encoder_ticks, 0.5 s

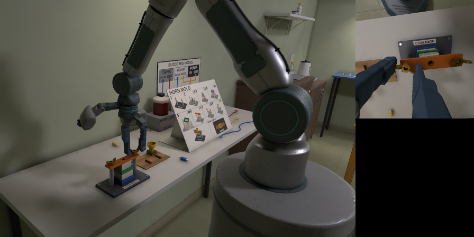R joints -22 35 115 -2 29 34, 491 174 112, 1 -1 -100, 18 98 -1, 37. Torso joints 251. Base. Camera -284 595 542, 73 -60 -33, -62 -78 5
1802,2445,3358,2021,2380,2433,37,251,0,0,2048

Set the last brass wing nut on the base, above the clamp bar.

1808,2455,3342,2008,2393,2742,48,251,0,0,2048
